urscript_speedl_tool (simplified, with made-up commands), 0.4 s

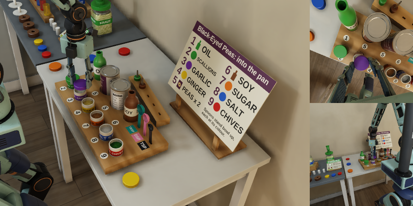R -228 830 1069, 0 100 -1, 94 -1 -35, 52. Base. Camera 951, 3 65 76, 100 -5 0

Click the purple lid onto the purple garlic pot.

speedl(in_tool([0.027, -0.022, 0.000, 0.00, 0.00, 0.00]), a=5)
rq_move(181)
set_base([0.000, 0.000, 0.000])
